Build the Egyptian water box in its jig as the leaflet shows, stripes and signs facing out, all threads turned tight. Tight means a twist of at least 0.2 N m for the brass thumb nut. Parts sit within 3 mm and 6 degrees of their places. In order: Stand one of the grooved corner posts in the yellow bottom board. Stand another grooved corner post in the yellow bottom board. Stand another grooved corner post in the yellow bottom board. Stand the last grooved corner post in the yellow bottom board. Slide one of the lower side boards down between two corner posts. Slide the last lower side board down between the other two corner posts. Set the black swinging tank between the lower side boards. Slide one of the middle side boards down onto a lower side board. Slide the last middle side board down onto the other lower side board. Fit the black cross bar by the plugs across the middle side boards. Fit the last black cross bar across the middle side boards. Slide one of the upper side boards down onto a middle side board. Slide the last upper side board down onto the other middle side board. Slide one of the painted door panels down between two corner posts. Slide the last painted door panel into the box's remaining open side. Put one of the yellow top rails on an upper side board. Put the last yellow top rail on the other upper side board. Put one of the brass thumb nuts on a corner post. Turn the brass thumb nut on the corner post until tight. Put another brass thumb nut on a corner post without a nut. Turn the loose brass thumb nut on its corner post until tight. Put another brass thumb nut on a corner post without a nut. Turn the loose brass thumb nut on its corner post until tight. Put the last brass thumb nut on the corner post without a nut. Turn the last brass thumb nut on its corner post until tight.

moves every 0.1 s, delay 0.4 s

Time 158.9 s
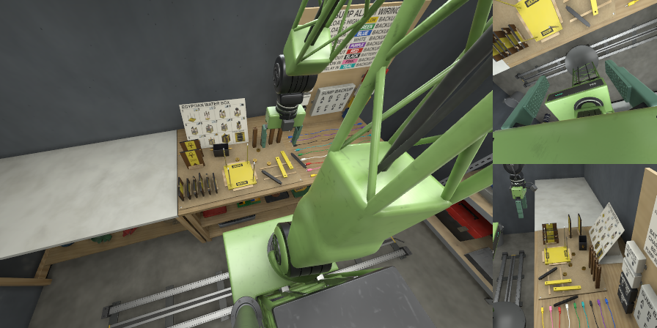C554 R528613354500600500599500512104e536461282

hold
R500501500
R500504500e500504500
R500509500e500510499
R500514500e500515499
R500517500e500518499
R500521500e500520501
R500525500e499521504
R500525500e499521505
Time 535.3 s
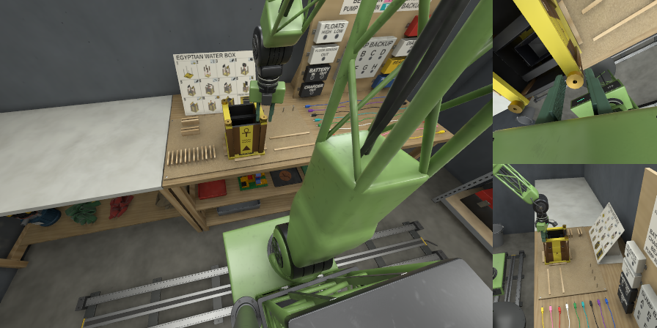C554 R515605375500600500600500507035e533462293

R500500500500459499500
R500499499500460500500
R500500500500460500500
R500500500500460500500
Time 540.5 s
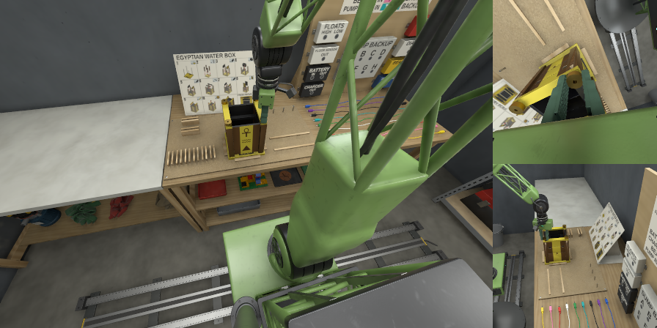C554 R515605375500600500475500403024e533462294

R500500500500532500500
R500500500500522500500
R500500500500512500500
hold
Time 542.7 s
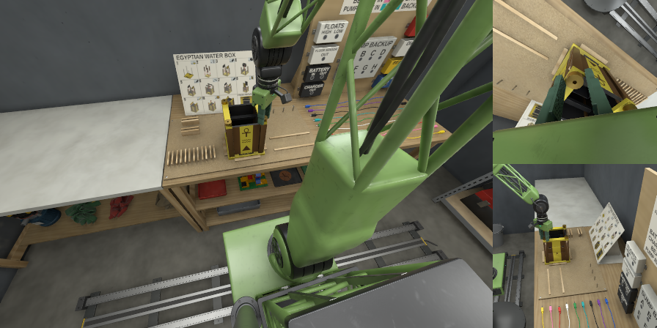C554 R515605375500600500460500408035e533462294

R500500500500459500500
R500500500500459500500
R500500500500460500500
R500500500500460500500
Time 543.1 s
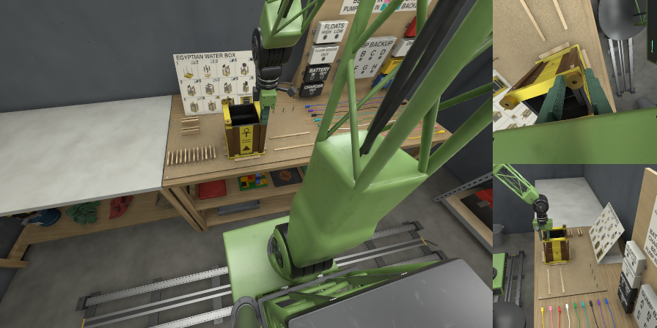C554 R515605375500600500519500402035e533462294

R500500500500460500500
R500500500500460500500
R500500501499459500500
R500500500500459500500
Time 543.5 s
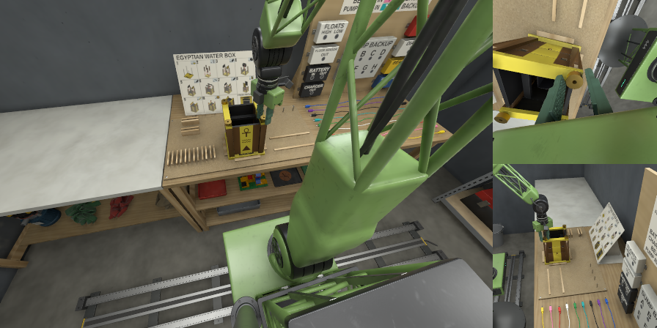C554 R515605375500600501572500431035e533462294

R500500500500460500500
R500499499500460500500
R500500501500460500500
R500500500500460500500
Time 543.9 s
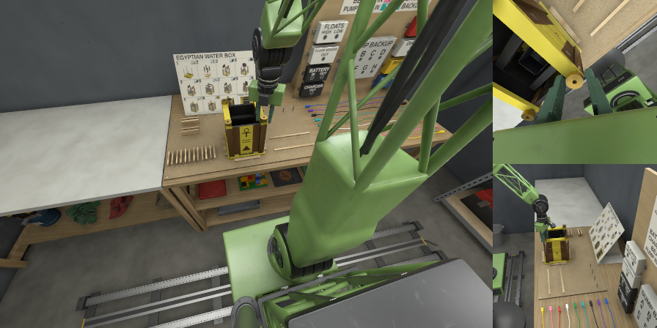C554 R515605376500600500599500485035e533462294

R500500500500459500500
R500500500500459500500
R500500500500460500500
R500500500500460500500
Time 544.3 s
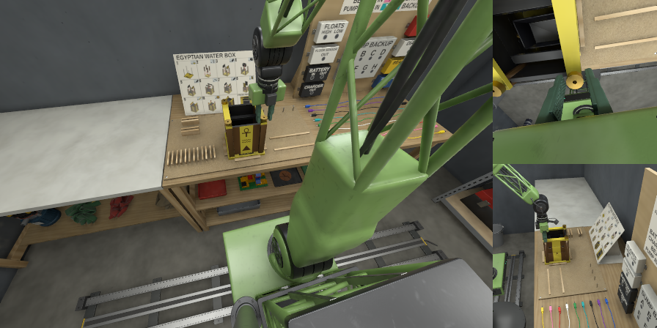C554 R515605376500600500590500543035e533462294

R500500500500460500500
R500500500500460500500
R500500500500459500500
R500500500500459500500
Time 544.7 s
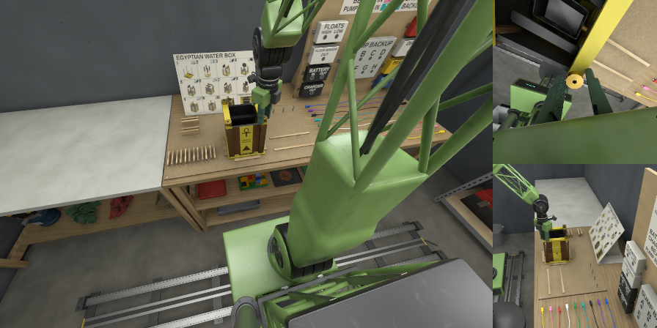C554 R515605376500600500549500587035e533462294

R500500500501460500500
R500500500501460500500
R500500499500460500500
R500500500500460500500
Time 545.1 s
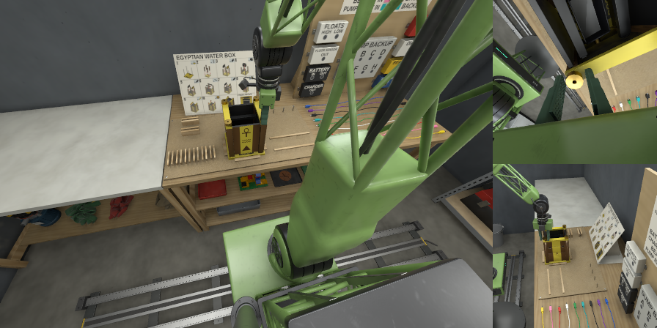C554 R515605375500600500490500599035e533462294

R500500501500459500500
R500500500500460500500
R500500500500469500500
R500500500500480500479
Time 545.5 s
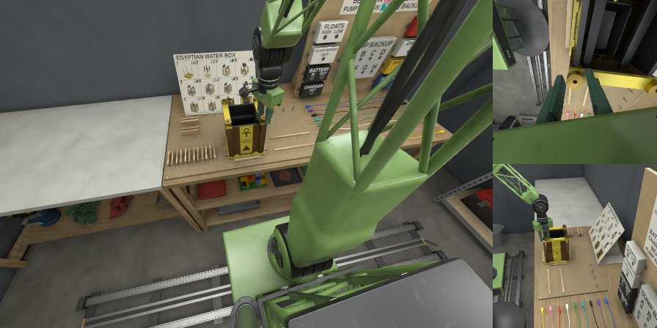C554 R515605375500600500435500576035e533462294

R500500500500491500500
R500500500500501500500
R500500499500517500500
R500500500500532500500
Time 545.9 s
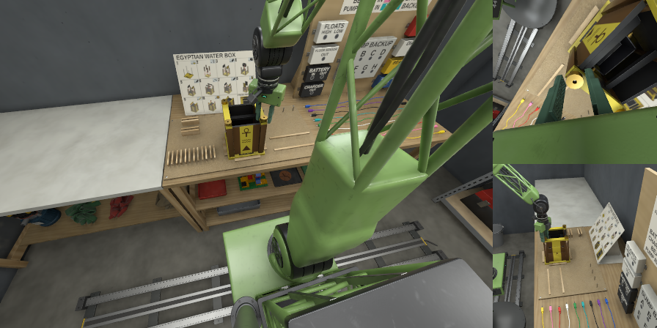C554 R515605375500600500406500534035e533462294

R500500500500539500500
R500500500500541500500
R500500500500541500500
R500500500500540500500
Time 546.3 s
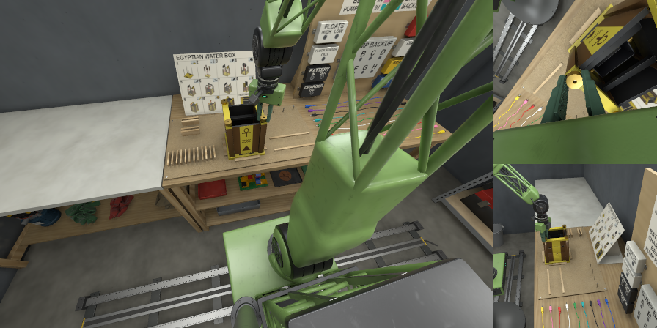C554 R515605375500600500411500545024e533462294

R500500500500540500500
R500500500500540500500
R500500500500540500500
R500500500500540500500
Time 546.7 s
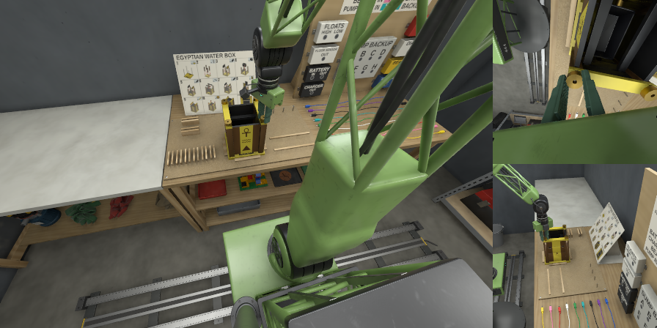C554 R515605375500600500453500588024e533462294

R500500500500540500500
R500500500500541500500
R500500500500541500500
R500499500500540500500
